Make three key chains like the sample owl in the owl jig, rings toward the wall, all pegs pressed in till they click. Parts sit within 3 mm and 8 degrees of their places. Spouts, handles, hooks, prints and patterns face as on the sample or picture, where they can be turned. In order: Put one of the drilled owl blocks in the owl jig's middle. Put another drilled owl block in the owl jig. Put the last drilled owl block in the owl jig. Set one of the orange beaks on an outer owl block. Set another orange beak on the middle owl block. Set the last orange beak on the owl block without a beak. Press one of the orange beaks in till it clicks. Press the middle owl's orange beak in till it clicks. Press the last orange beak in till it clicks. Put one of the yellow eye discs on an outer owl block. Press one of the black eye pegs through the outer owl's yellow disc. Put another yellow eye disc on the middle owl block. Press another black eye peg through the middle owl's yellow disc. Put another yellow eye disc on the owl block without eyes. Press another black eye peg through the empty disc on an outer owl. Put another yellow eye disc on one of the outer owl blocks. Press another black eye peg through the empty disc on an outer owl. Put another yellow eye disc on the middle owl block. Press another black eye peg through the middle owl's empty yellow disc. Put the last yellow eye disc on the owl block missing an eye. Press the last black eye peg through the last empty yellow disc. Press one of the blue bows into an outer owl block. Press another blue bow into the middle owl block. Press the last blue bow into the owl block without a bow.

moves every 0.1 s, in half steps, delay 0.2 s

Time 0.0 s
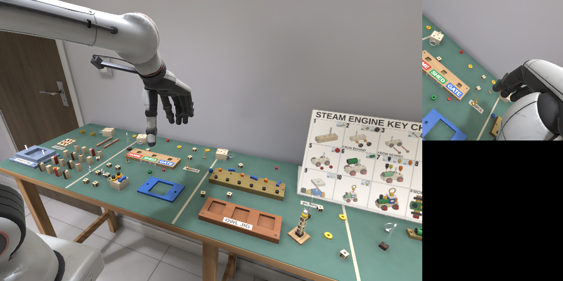C527 R466570410500600501523499597136t521485675i530648677m506649678r482650673l460647646e383494311

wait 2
Ri501500500m501500500r500485502l500497502
Ri503500500m502500500r501441491l502469509
Ri503500500m503500500r502417458l509424494
Rr503431425l510414454
Rr502469435l506447436
Rl501487452
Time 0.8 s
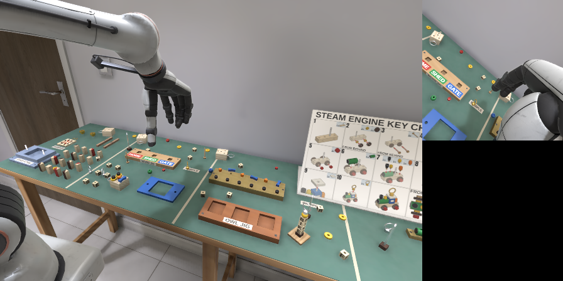C527 R466570410500600501523499597136t521485675i533648677m509649678r484562629l468568637e383494311

Rr501500492l499502479
Ri501498501r501500497l501501492
R497492502t500506501i501491501m500494500
R493482507500500497500t500511502i500486501m500488500
R478480521499498496500t500512501i500488500m500488500
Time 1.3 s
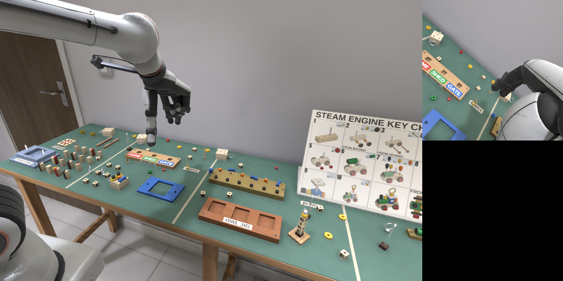C527 R466570410500600501523499597136t521484675i534647678m509649678r486557594l469555586e383494311

R462488537499498496500t500512500i500490499m500488500
R447494556501498494500t500510500i500489500m500488500
R435496567503496493500t500511500i500488500m500488500
R427498573501496492500t500512500i500487500m500488500
R425500577501496492500t500510500i500488500m500488500
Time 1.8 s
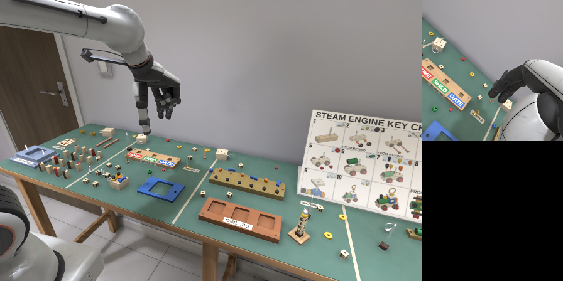C527 R455566421505600500521498598099t521505677i533624678m509627678r486557594l470555585e385495307

R425500577503496493500t500510500i500488500m500488500
R425498577503496493500t500510500i500490500m500488500
R425498577503496493500t500510500i500495500m500495500
R425500577503496493500t500509500i500497500m500495500
R425500577503496493500t500502500i500497500l500500499
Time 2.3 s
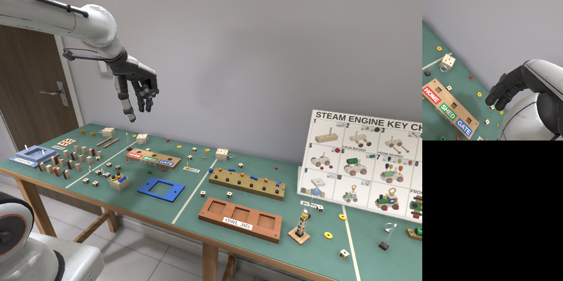C527 R434566442513599500518498598065t521522677i533606678m509609678r486557594l470555585e395493310

R425500577504496492500t501515498i499490499m500489498r500501497l500501497
R425500577504496492500t500502500i501500500m500498500r500501500l500500499
R425498577503496493500t500511498i500497499m500495499r500501499l500500499
R426498575503496493500t499495501i501505501m500504501r500500502l500500501
R426500575503496493500i500503500
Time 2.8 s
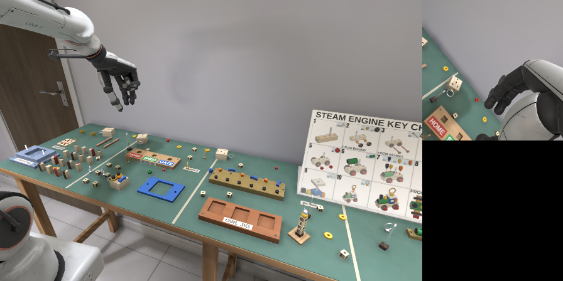C527 R416566461520598501515496599049t522532676i534602678m509602677r486557592l470555584e399492322

R426500575504496495500
R426500575503496493500
R426500575504496492500
R427500573504496492500
R427500573503496493500
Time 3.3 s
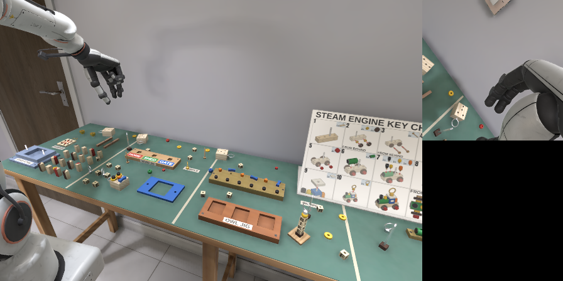C527 R394566484528596502511494599055t521528677i534605678m509605678r486557594l469556584e395495347

R425504574503496493500
R428512574504496492500
R430520570504496492500
R438538562503496493500
R447560553503496493500
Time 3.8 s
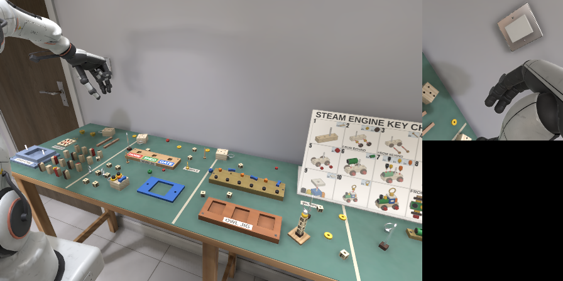C527 R374569505535594504508493599056t521528677i534605678m509605678r486557594l469556584e385505369

R462568540505496494500
R474566526504496495500
R484552516503496498500
R489540513503496498500
R494522505
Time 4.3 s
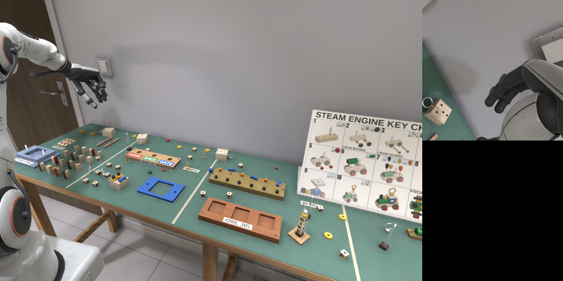C527 R364584515540592505505492600056t521528677i534605678m509605678r486557594l469556584e378514380

R499510498
R503498498
hold
hold
hold
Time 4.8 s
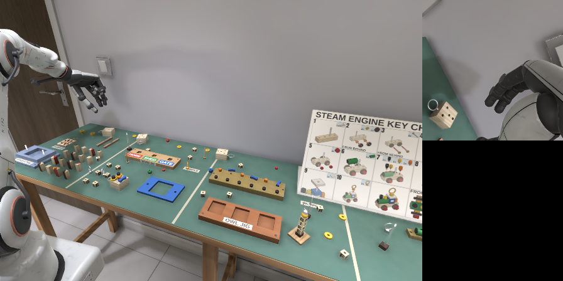C527 R363589516541591507503491599056t521528677i534605678m509605678r486557594l469556584e377516382

hold
R504496495
hold
R502496496
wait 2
R500500497
R502512499e500518503
R503528498e498534501
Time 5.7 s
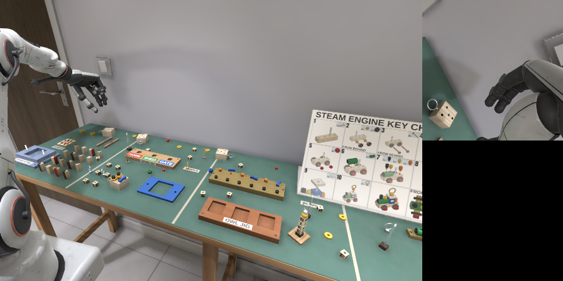C527 R363589516540591507503490599056t521528677i534605678m509605678r486557594l469556584e377516382

R502542496e498544501
R500548497e498544501
R500548497e498546504
R503544498e500544503
R503538498e498544501
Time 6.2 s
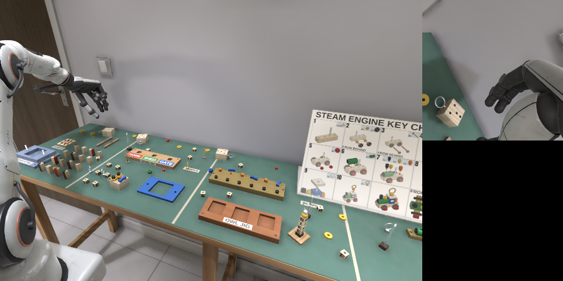C527 R363600516540591507503491600056t521528677i534605678m509605678r486557594l469556584e377527382

R500540497e498544501
R500540497e498544501
R500540497e498544501
R503534498e498544501
R502526499e500542500
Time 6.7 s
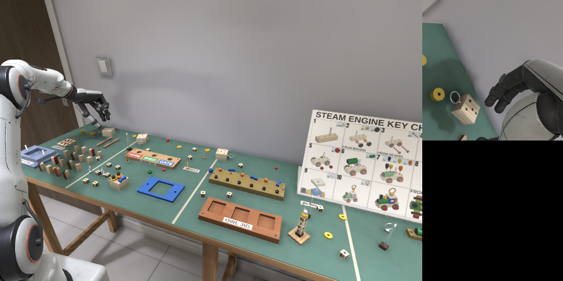C527 R363611516541591507503491599056t521528677i534605678m509605678r486557594l469556584e377538382

R500510497e500524500
hold
hold
hold
hold
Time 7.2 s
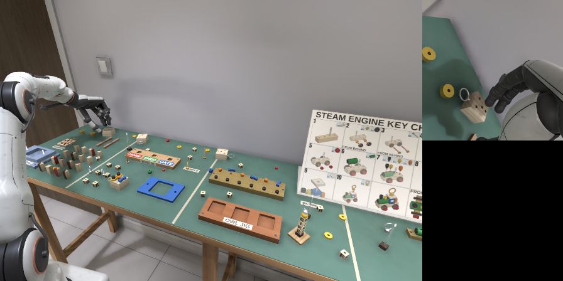C527 R363616516540591507503490599056t521528677i534605678m509605678r486557594l469556584e377543382

R503486498500500503500t500499500i500501500m500501500
R503470498499500506500
R504450499501500509500
R504438502501500512500
R504434509499500513500
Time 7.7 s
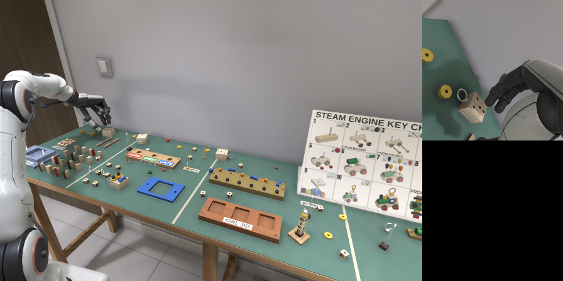C527 R363612516538592507504491600057t521528677i534606678m509606678r486557594l469556584e378542381

R502444516499500513500
R501474519500498510500
R502500516500500507500
R501510509
R501504502501500502500
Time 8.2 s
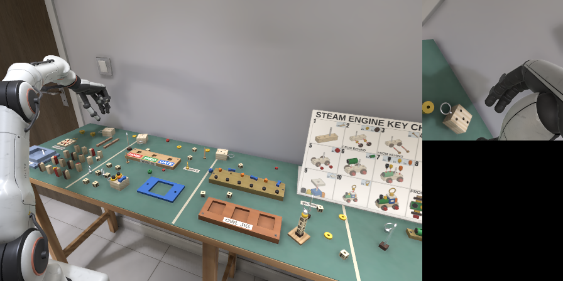C527 R363600520529596507504491600057t521527677i534606678m509606678r486557594l469556584e380544384

hold
hold
R502488503500500497500
R503482508499500496500
R503496518496500495500
